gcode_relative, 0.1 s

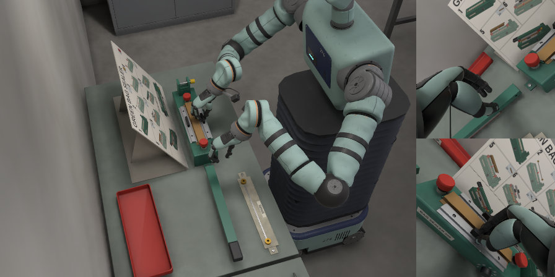R 493 -35 83, 0 0 -100, 100 0 0, 1, tips 13 32 104, 18 45 106, 4 46 105. L 490 185 132, 0 -1 -100, -100 0 0, 22, tips 13 -23 105, 18 -57 106, 4 -57 105. Base. Camera 743 1011 1245, -16 -62 -76, -96 28 -3

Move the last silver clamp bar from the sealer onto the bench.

T1 G91 G1 X-0.2 Y0.4 Z2.8 A0.0 B0.0 C0.0 S0.0
T2 G91 G1 X0.0 Y0.0 Z0.0 A0.0 B0.0 C0.0 S21.4
